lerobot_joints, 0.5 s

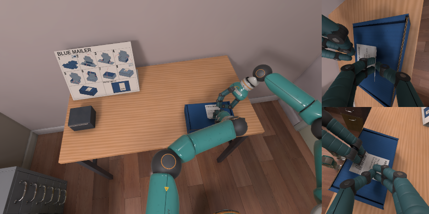R joints 78 67 -49 69 116 -80 9, 591 -271 127, 5 59 -80, 99 7 11, 0, tips 0 -6 144, 12 3 146, -12 3 146. L joints 113 5 -83 69 59 -70 78, 538 -227 103, 55 -18 -82, -78 24 -57, 0, tips 0 7 145, 12 -7 145, -12 -6 146. Torso joints 434. Base. Camera 246 139 880, 50 -14 -85, -34 -94 -5
{"right_j1.pos": 77.8, "right_j2.pos": 67.5, "right_j3.pos": -48.6, "right_j4.pos": 69.2, "right_j5.pos": 115.7, "right_j6.pos": -80.0, "right_j7.pos": 9.4, "right_grip.pos": 0, "right_thumb_x.pos": 0.0, "right_thumb_y.pos": -6.3, "right_thumb_z.pos": 144.3, "right_index_x.pos": 11.5, "right_index_y.pos": 2.6, "right_index_z.pos": 146.3, "right_middle_x.pos": -11.5, "right_middle_y.pos": 2.6, "right_middle_z.pos": 146.2, "left_j1.pos": 113.3, "left_j2.pos": 5.2, "left_j3.pos": -83.1, "left_j4.pos": 68.5, "left_j5.pos": 58.8, "left_j6.pos": -70.5, "left_j7.pos": 78.0, "left_grip.pos": 0, "left_thumb_x.pos": 0.0, "left_thumb_y.pos": 6.5, "left_thumb_z.pos": 144.9, "left_index_x.pos": 11.5, "left_index_y.pos": -6.7, "left_index_z.pos": 145.5, "left_middle_x.pos": -11.5, "left_middle_y.pos": -6.5, "left_middle_z.pos": 146.0, "t1.pos": 434.4, "forward.pos": 0.0, "left.pos": 0.0, "turn_left.pos": 0.0}

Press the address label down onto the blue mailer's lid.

{"right_j1.pos": 77.4, "right_j2.pos": 62.6, "right_j3.pos": -52.0, "right_j4.pos": 66.5, "right_j5.pos": 114.0, "right_j6.pos": -76.6, "right_j7.pos": 6.6, "right_grip.pos": 0, "right_thumb_x.pos": 0.0, "right_thumb_y.pos": -5.7, "right_thumb_z.pos": 144.0, "right_index_x.pos": 11.5, "right_index_y.pos": 2.2, "right_index_z.pos": 145.3, "right_middle_x.pos": -11.5, "right_middle_y.pos": 2.2, "right_middle_z.pos": 145.3, "left_j1.pos": 113.2, "left_j2.pos": 5.1, "left_j3.pos": -83.1, "left_j4.pos": 68.2, "left_j5.pos": 58.9, "left_j6.pos": -70.3, "left_j7.pos": 77.7, "left_grip.pos": 0, "left_thumb_x.pos": 0.0, "left_thumb_y.pos": -2.2, "left_thumb_z.pos": 141.0, "left_index_x.pos": 11.5, "left_index_y.pos": 0.0, "left_index_z.pos": 142.7, "left_middle_x.pos": -11.5, "left_middle_y.pos": 0.0, "left_middle_z.pos": 143.2, "t1.pos": 434.6, "forward.pos": 0.0, "left.pos": 0.0, "turn_left.pos": 0.0}
